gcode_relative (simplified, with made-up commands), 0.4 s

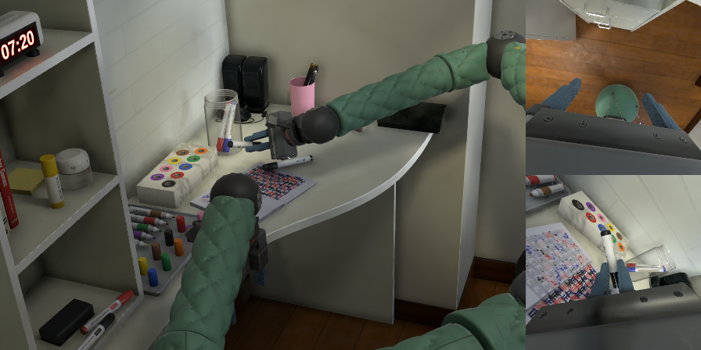R 882 -357 869, 91 -3 -41, 34 -51 79, 15. L 613 186 866, 0 0 -100, 0 -100 0, 110. Base. Camera 8 1191 1768, 42 -77 -49, -89 -45 -7

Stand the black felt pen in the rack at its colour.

T1 G91 G1 X42.1 Y39.3 Z9.8 A-30.2 B1.0 C16.8 S0.0
